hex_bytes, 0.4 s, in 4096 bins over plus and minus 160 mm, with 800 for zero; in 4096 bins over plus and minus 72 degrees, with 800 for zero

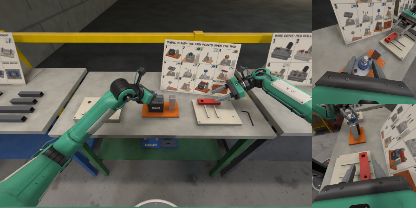R 318 474 515, -83 56 1, 1 -1 100, 53. L -2 442 484, 59 61 53, 67 0 -74, 50. Base. Head 0 46. Camera 1373, 0 72 69, 100 0 0

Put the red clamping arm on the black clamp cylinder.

7A27ED8D080080080083A8008008008008008008A9800800800800800
